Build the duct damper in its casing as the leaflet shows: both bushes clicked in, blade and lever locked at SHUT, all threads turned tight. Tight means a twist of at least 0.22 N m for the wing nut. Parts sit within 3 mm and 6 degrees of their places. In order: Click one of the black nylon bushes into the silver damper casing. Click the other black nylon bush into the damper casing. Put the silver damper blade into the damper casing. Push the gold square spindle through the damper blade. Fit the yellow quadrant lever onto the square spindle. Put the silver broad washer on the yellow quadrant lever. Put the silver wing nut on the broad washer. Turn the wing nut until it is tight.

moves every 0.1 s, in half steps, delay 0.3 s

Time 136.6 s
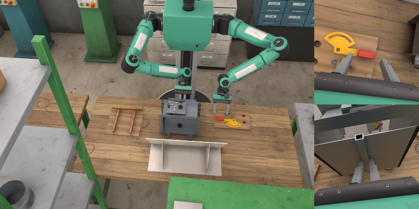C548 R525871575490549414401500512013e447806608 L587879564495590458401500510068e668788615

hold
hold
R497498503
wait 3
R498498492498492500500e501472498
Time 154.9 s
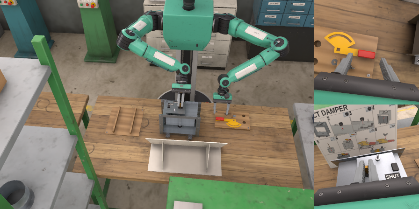C548 R521840547491558419401500512009e445766613 L587879564495590458401500510068e668787615

R494498508
R493488506
hold
hold
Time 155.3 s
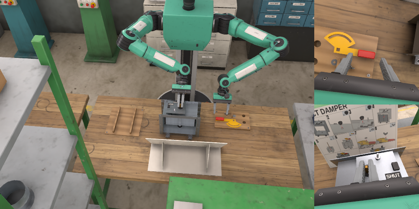C548 R521842547491558419401500512009e446767613 L587879564495590458401500510068e668788615

R493496506
R493498506
R493502506
R493504506
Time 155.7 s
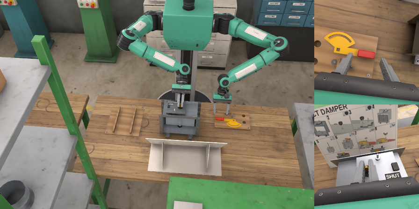C548 R521841547491558419401500512009e445766613 L587879564495590458401500510068e668787615

R493504506
hold
hold
R493500506500500502521
hold
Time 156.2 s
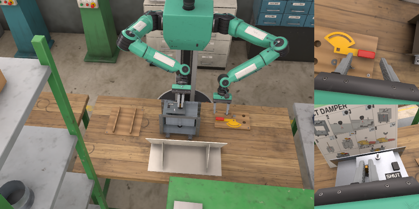C548 R521842547491558419401500512009e445767613 L587879564495590458401500510068e668787615

hold
hold
hold
hold
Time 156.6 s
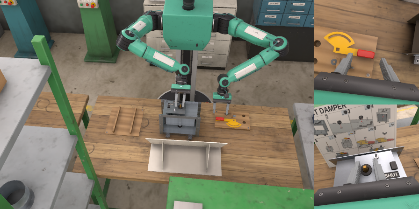C548 R520842547490558419401500512030e445767613 L586879564495590457401500511068e667787615

hold
hold
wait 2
R498498500
hold
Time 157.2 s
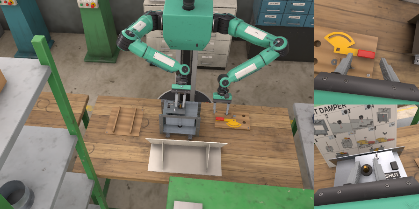C548 R520842547490558419401499512030e445767613 L587879564495590458401500510068e668787615

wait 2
R498488519 L498506499
R494478534 L498518492
R473476550504502499500 L497528488
R448480558508502498500 L497534486
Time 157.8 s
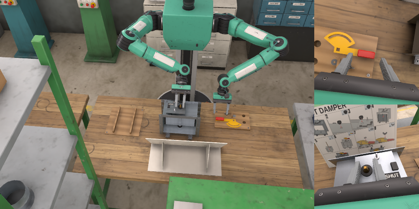C548 R520842547490558419401499512030e445766613 L587879564495590458401500510068e667788614

R421490558512504497500e424486545 L496534491502500500500
R402502554514504497510e413490556 L497528497
R395508550516504496500e406498561 L499518502
R394508548516504496500e405500566 L499508502
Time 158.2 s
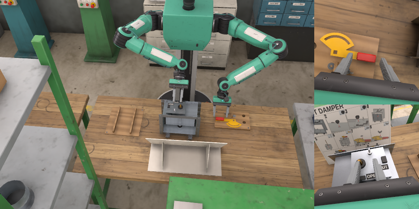C548 R513838557490561422401500512030e434763619 L586885561496591458401500510068e665792612

R392514548516506498500e407508569 L499504502
R394516546516506498500e413512574 L500500502498500500460
R396520547516506496500e416516580 L500500502500500500460
R399518549516504496500 L499498502500500500460
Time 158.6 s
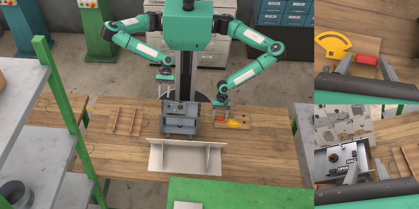C548 R491839567489570429401501515040e414763634 L586889561496591458401500510068e665794612

R399516553516504498500e417546592 L499498502500500500490
R400514555516506498500 L500498502500500500490
R407510551514506497500 L500498502500500500490
R418506542514504497500e449546588
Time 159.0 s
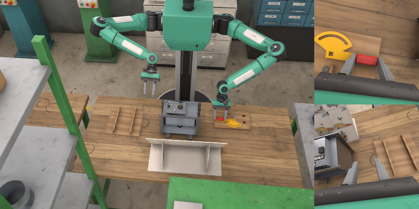C548 R470843577489577438402501519040e395768653 L586889561496591458401500510052e665794612

R436510534516504498500e464540564
R453516526516504498500e482524537
R475518514512504499500
R490514509508504500500
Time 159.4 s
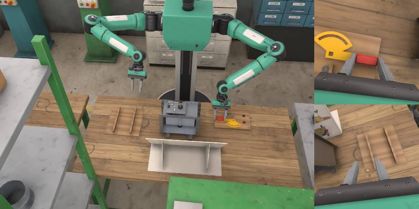C548 R451846587488584447403501522040e384778672 L586889561496591458401500510052e665794612

R499508504
hold
hold
hold
